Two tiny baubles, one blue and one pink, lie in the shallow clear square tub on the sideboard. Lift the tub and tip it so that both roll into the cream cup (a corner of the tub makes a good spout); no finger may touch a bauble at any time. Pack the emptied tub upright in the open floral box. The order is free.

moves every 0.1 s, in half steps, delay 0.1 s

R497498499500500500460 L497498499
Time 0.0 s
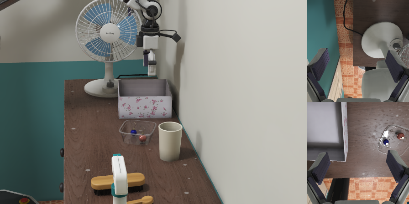C521 R495638677500600500516500401096e425547666 L476619800500600500515500401096e401540788

R492498488502504499460
R481500471504512499460
R469502448506524498460
R459508426506534498474 L496498499
R453514415507538495500
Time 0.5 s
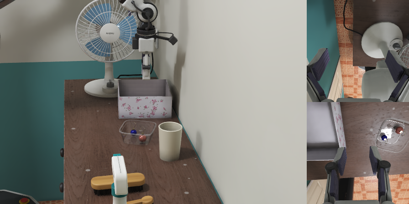C521 R491639670501600503504503400039e423544662 L476619800500600500515500401096e401540788

R453520415507540495500
R454524419508540497500
R458528424508540497500
R460532429508540497500
R465534436508540497500
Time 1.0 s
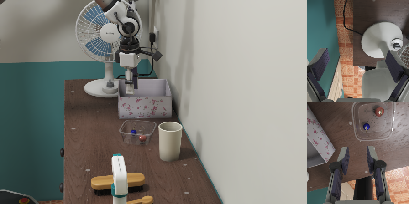C521 R480646650507599509470511405032e418538639 L476619800500600500516500401096e401540788

R467536442506540498500
R470538447505540496500
R473538454507540495500
R478536461507540495500
R480536469508540497500
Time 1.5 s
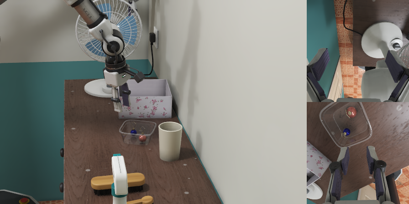C521 R473656635515598513437520425032e414543616 L476619800500600500515500401096e401540788

R485534476506540498500
R488528485506536498500
R494518494503528497500
R496510499503518497500
hold
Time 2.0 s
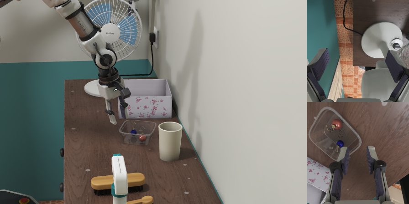C521 R471663631520597514419524446032e413547611 L476619800500600500515500401096e401540788

hold
hold
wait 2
R492494503
hold
hold
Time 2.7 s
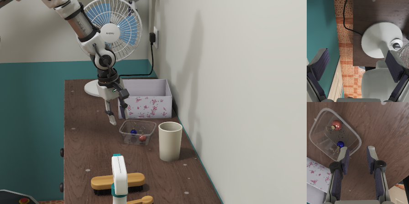C521 R470663631521597514419525447032e413547610 L476619800500600500515500401096e401540788

hold
R496524501
R499550504
R504562505
R507554508
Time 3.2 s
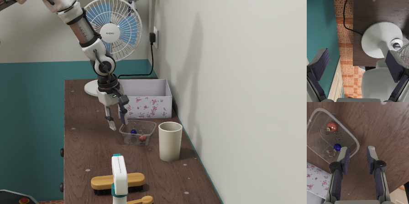C521 R471671632520597514419524447032e418552613 L476619800500600500516500401096e401540788

R505540507
R499524504
R497508503
hold
hold
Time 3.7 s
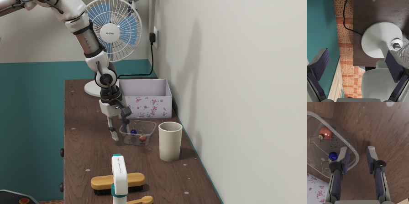C521 R472678633521597514419525447032e422557616 L476619800500600500515500401096e401540788

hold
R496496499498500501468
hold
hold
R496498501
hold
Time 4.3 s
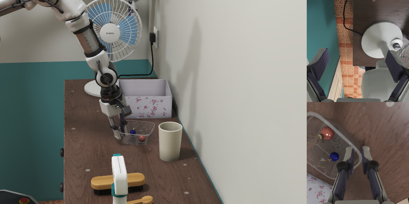C521 R472677633520597513419524446013e422556616 L476619800500600500516500401096e401540788

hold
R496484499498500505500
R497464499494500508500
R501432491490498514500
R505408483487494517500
